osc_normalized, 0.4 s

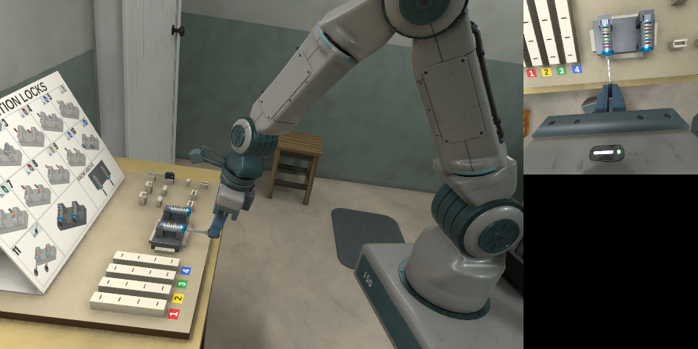R 472 -191 895, 23 -5 -97, -21 -98 0, 6. Base. Camera 572 464 1390, -23 -85 -47, -97 19 14

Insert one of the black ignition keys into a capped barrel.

[0.038, -0.008, -0.001, 0.000, 0.000, 0.000, 1.00, 0.000, 0.000, 0.000]
